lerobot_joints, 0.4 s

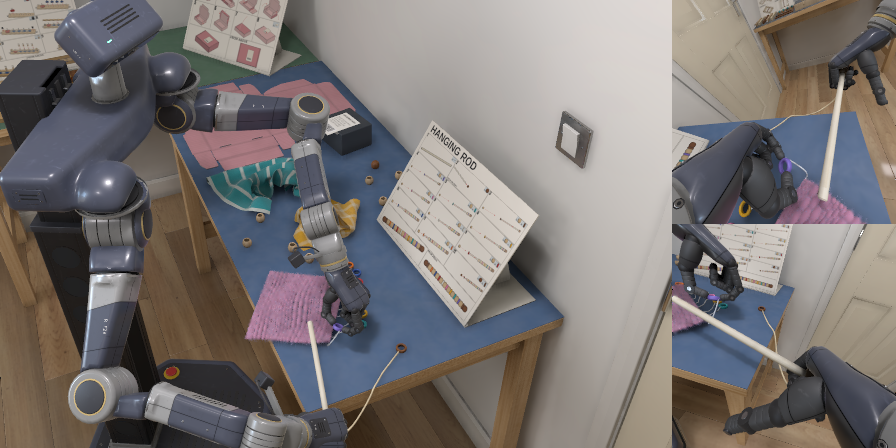R joints 86 46 -77 73 89 -71 -40, 450 -362 778, -10 40 -91, 93 37 6, 36, tips 60 -13 115, 21 42 62, 5 33 87, -10 37 59, -15 24 69. L joints 4 79 -102 78 64 -45 56, 468 -145 831, -21 -15 -97, -82 56 9, 10, tips 17 -29 107, 18 -63 108, 6 -45 65, -10 -41 58, -22 -41 52. Torso joints 542. Base. Camera 560 -1169 1953, -7 77 -63, 100 7 -2
{"right_j1.pos": 85.7, "right_j2.pos": 46.4, "right_j3.pos": -76.8, "right_j4.pos": 73.3, "right_j5.pos": 89.2, "right_j6.pos": -70.8, "right_j7.pos": -39.9, "right_grip.pos": 37, "right_thumb_x.pos": 59.8, "right_thumb_y.pos": -13.2, "right_thumb_z.pos": 115.2, "right_index_x.pos": 21.1, "right_index_y.pos": 42.3, "right_index_z.pos": 62.3, "right_middle_x.pos": 5.2, "right_middle_y.pos": 33.1, "right_middle_z.pos": 87.0, "right_ring_x.pos": -9.8, "right_ring_y.pos": 37.3, "right_ring_z.pos": 58.8, "right_little_x.pos": -14.7, "right_little_y.pos": 23.9, "right_little_z.pos": 69.0, "left_j1.pos": 4.3, "left_j2.pos": 78.9, "left_j3.pos": -102.3, "left_j4.pos": 78.2, "left_j5.pos": 64.1, "left_j6.pos": -44.7, "left_j7.pos": 55.9, "left_grip.pos": 10, "left_thumb_x.pos": 17.4, "left_thumb_y.pos": -29.0, "left_thumb_z.pos": 107.2, "left_index_x.pos": 18.0, "left_index_y.pos": -62.6, "left_index_z.pos": 107.7, "left_middle_x.pos": 6.1, "left_middle_y.pos": -44.8, "left_middle_z.pos": 64.5, "left_ring_x.pos": -9.7, "left_ring_y.pos": -41.3, "left_ring_z.pos": 57.5, "left_little_x.pos": -21.8, "left_little_y.pos": -41.4, "left_little_z.pos": 52.3, "t1.pos": 542.4, "forward.pos": 0.0, "left.pos": 0.0, "turn_left.pos": 0.0}

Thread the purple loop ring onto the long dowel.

{"right_j1.pos": 85.7, "right_j2.pos": 46.4, "right_j3.pos": -76.8, "right_j4.pos": 73.2, "right_j5.pos": 89.2, "right_j6.pos": -70.7, "right_j7.pos": -40.0, "right_grip.pos": 37, "right_thumb_x.pos": 59.6, "right_thumb_y.pos": -13.1, "right_thumb_z.pos": 115.9, "right_index_x.pos": 21.1, "right_index_y.pos": 42.4, "right_index_z.pos": 61.8, "right_middle_x.pos": 5.2, "right_middle_y.pos": 33.1, "right_middle_z.pos": 87.7, "right_ring_x.pos": -10.6, "right_ring_y.pos": 40.3, "right_ring_z.pos": 56.9, "right_little_x.pos": -12.5, "right_little_y.pos": 24.2, "right_little_z.pos": 68.0, "left_j1.pos": 8.6, "left_j2.pos": 76.4, "left_j3.pos": -99.9, "left_j4.pos": 79.7, "left_j5.pos": 68.0, "left_j6.pos": -45.5, "left_j7.pos": 64.7, "left_grip.pos": 0, "left_thumb_x.pos": 17.4, "left_thumb_y.pos": -32.1, "left_thumb_z.pos": 104.5, "left_index_x.pos": 18.8, "left_index_y.pos": -57.6, "left_index_z.pos": 105.7, "left_middle_x.pos": 6.1, "left_middle_y.pos": -44.9, "left_middle_z.pos": 64.5, "left_ring_x.pos": -9.8, "left_ring_y.pos": -41.4, "left_ring_z.pos": 57.3, "left_little_x.pos": -21.5, "left_little_y.pos": -41.5, "left_little_z.pos": 52.3, "t1.pos": 543.0, "forward.pos": 0.1, "left.pos": 0.0, "turn_left.pos": 0.0}
